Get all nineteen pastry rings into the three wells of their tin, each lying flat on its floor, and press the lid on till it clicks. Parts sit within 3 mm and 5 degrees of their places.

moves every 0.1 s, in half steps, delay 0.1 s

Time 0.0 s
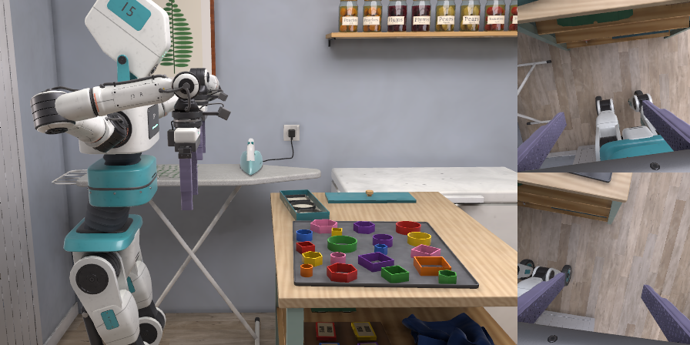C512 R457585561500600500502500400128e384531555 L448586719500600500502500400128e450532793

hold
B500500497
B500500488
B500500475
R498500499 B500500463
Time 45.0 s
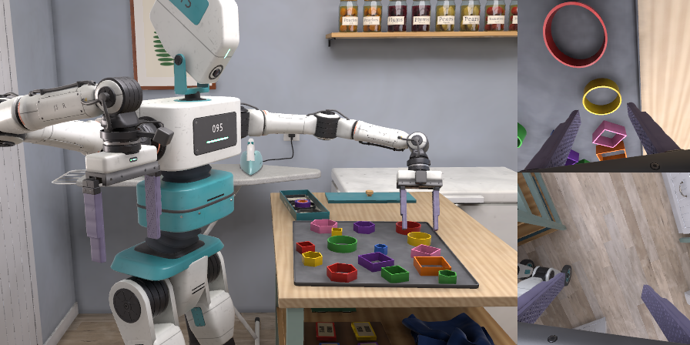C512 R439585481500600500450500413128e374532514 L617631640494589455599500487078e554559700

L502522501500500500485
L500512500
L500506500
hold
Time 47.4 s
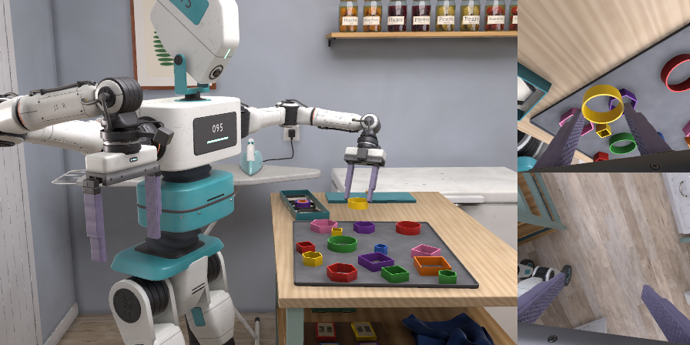C512 R439585481500600500450500413128e374532514 L573619697476589461584499446066e517552746

L422500599501526503500e434504531
L422502599501526503500e435502527
L420502601502524501500e433498523
L422500599502524501500e435496520
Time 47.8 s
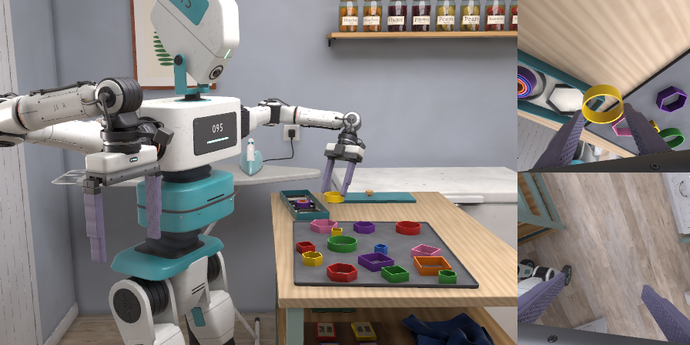C512 R439585481500600500450500413128e374532514 L558619716470589466574499433066e502552753

L423502600502524501500e438496515
L428512594502518501500e445496512
L438520581500512500500e450496508
L459526552500508500500e473498504
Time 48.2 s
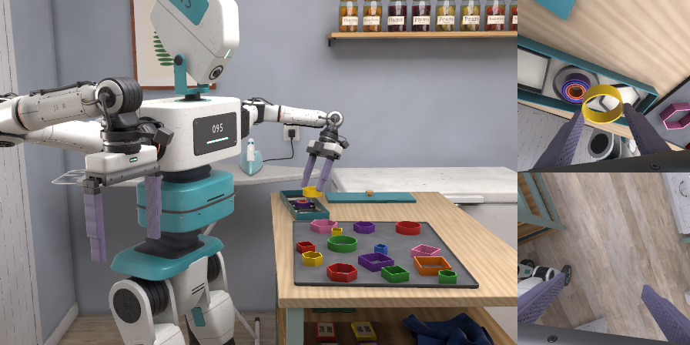C512 R439585481500600500450500413128e374531514 L541621737465589471563500422066e489551755

L481528526
L495516508
L499506502
hold
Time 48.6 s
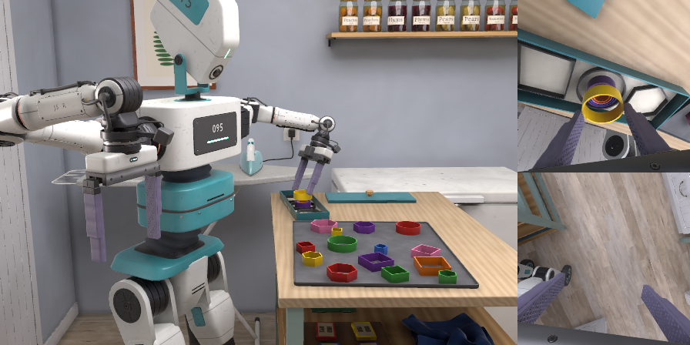C512 R439585481500600500450500413128e374531514 L537625743464589472561500421066e487551756

hold
L503506499
L503516499
L500524500
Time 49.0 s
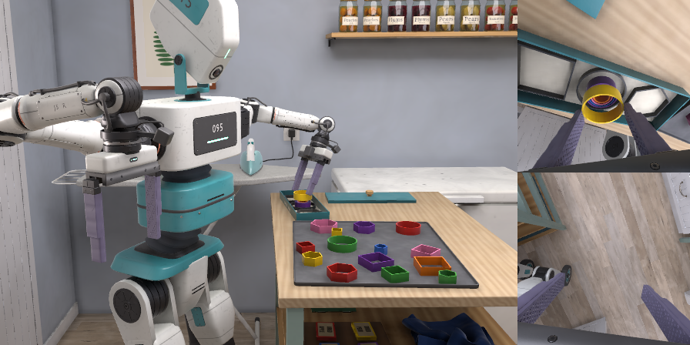C512 R439585481500600500450500413128e374531514 L537626743464589472561500421066e488551756

L500530500
L500532500
L500528500500500500510
L500516500500500500508
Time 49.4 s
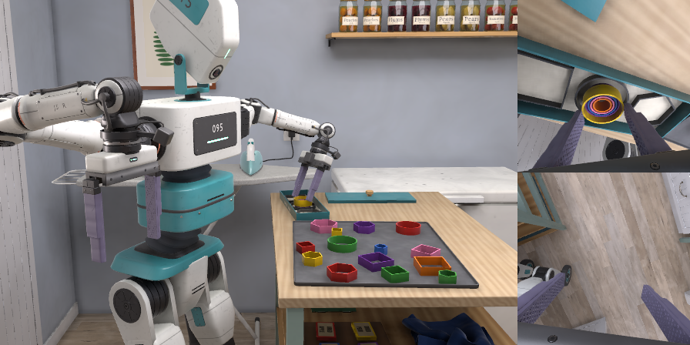C512 R439585481500600500450500413128e374531514 L537633743464589472561500421066e490552755

hold
hold
hold
hold
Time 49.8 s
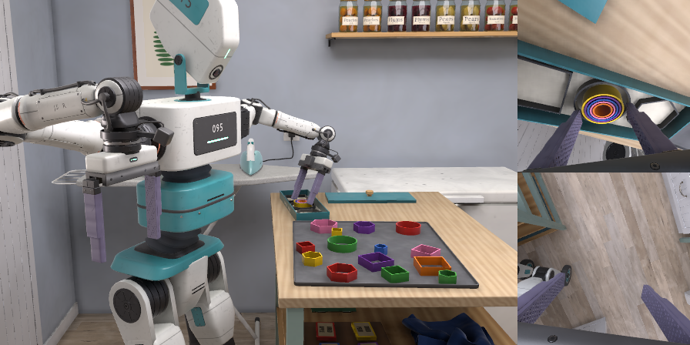C512 R439585481500600500450500413128e374531514 L537634743464589472561500421074e490552755

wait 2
L500484500
L505464496
L521446478500496500500e506502499
L544440457500490500500e524506496
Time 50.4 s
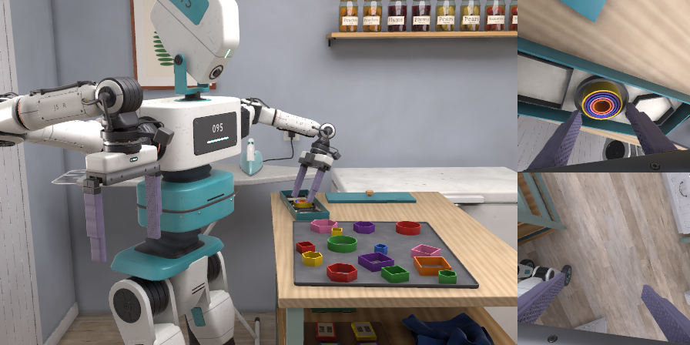C512 R439585481500600500450500413128e374532514 L538629742464589472561500421074e490551755

L570458433500484500500e552506493
L588482416499476502513
L596496410499470502500
L597500408500470500500
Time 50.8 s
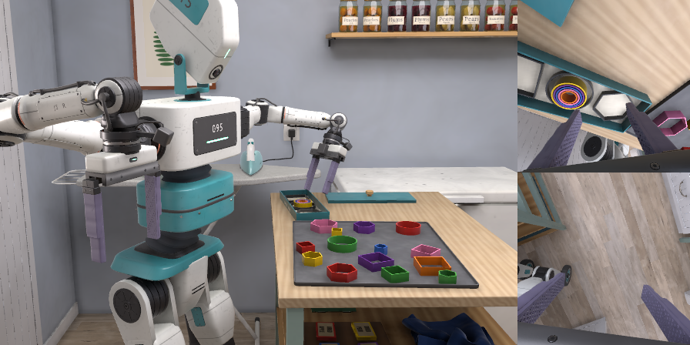C512 R439585481500600500450500413128e374531514 L554621726468589467572500431074e503552752

L596500407500470500500
L596500410501470498500
L598500411499470497500
L596500410498470499500
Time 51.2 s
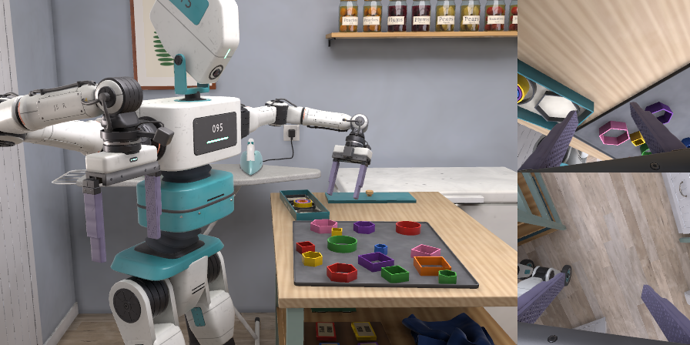C512 R439585481500600500450500413128e374531514 L578621703477589461587501451087e520552745

L596500410498468499500
L598500411501468498500
L597500413501470498500e567498441
L596504414499472497500e567494434
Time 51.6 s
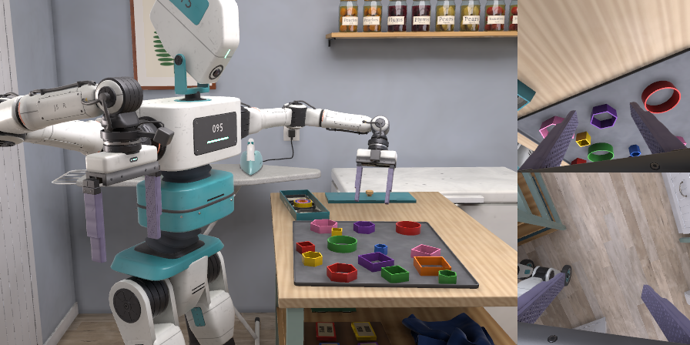C512 R439585481500600500450500413128e374531514 L599621683487589457596501473087e536553732

L591510418499476497500e561502425
L580520428501482498500
L554530454501488498500
L527532480
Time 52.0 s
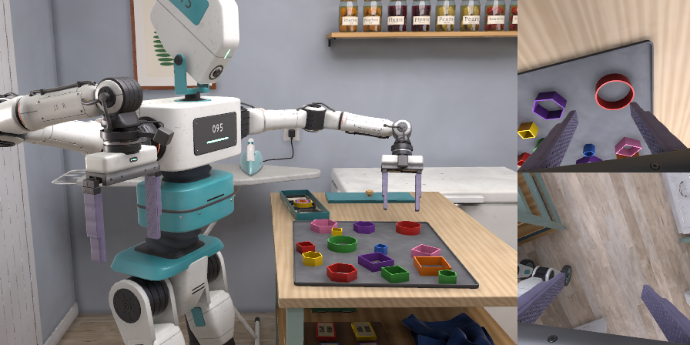C512 R439585481500600500450500413128e374532514 L615624668492589455599501486087e548555715

L509520497
hold
hold
hold
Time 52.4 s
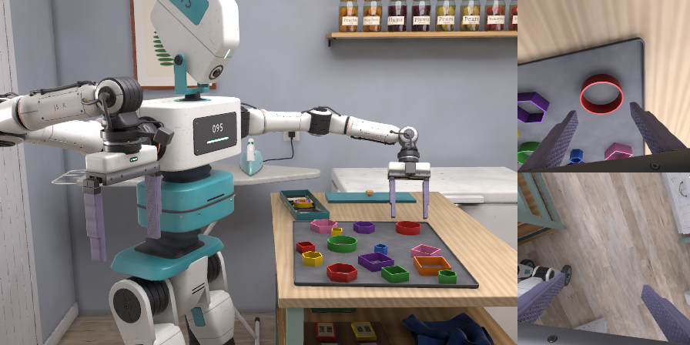C512 R439585481500600500450500413128e374532514 L617628667494589455599500487087e548556714

hold
L499516502
L499530502
L500530500
L500522500500500500485
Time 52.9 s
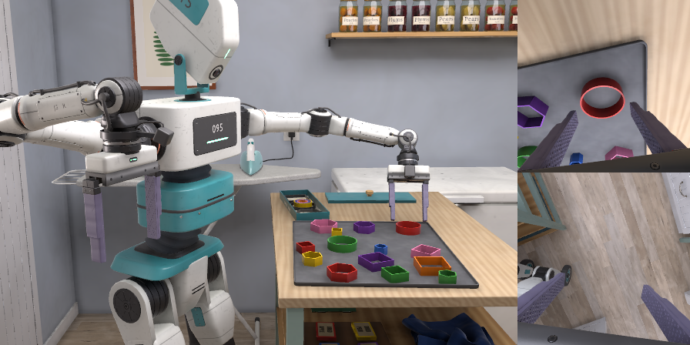C512 R439585481500600500450500413128e374532514 L617632667494589455599500487087e549558713

L500512500
L502504501
L500502500
hold
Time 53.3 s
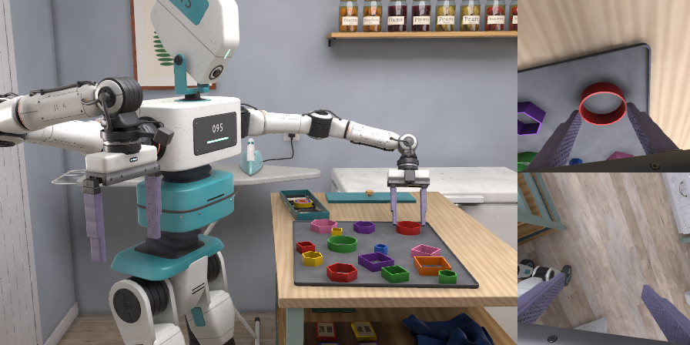C512 R439585481500600500450500413128e374532514 L617634667494589455599500487077e549559713

hold
L500502500500500500494
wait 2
L500484500
L498464503
L485438516500502500500
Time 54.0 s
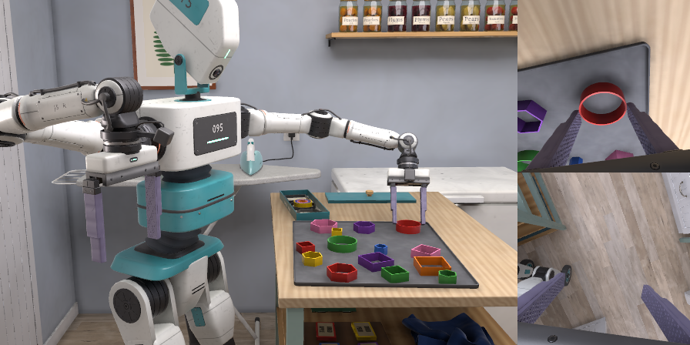C512 R439585481500600500450500413128e374532514 L617630668494589455599500487076e548557714

L464426534500504500500
L435446560500510500500
L412476581499516502500
L402494589499520502500
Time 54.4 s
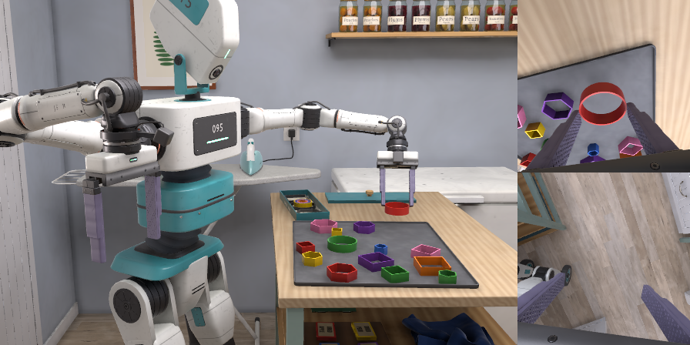C512 R439585481500600500450500413128e374532514 L604619680492589456598499480076e537553730

L401500591499522502500
L401500591499522502500
L401500591499522502500
L401500591501522503500
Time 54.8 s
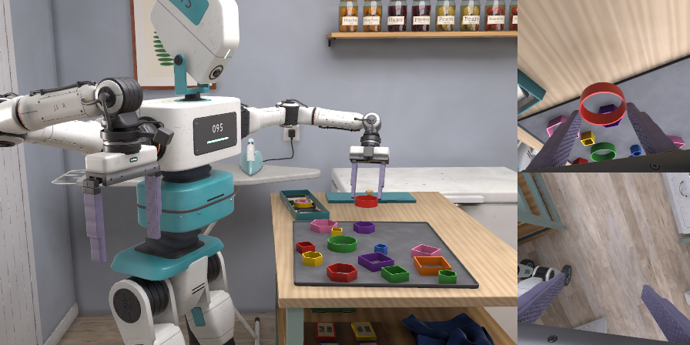C512 R439585481500600500450500413128e374532514 L582619700485589457594499465076e519552745

Re500500500 L403502592501520503500e420504539
L403502592501520503500e419508533
L401500591499522502500e421504527
L403500592499522502500e422500521
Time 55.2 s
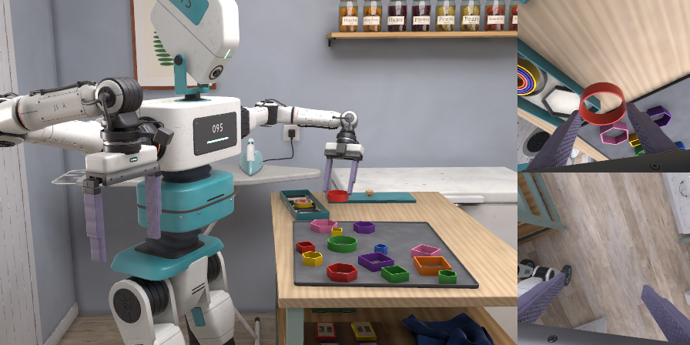C512 R439585481500600500450500413128e374532514 L561619720478589460587499451076e501553753

L405502591501520503500e425498516
L409510586502518501500e434498510
L420518577502514501500e439498506
L446526551
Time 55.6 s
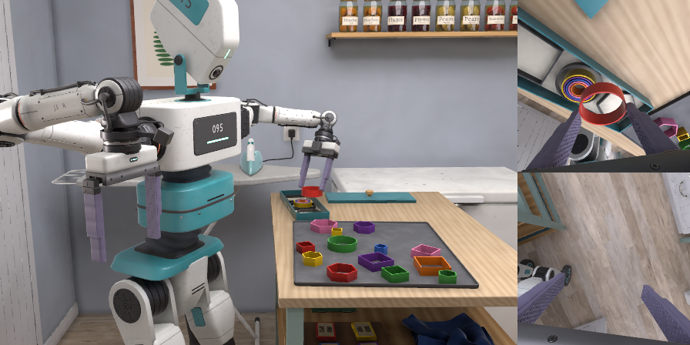C512 R439585481500600500450500413128e374531514 L540622740473589464580500440076e485553756

L474528526
L491520511502502501500
L498506503500502500500
hold
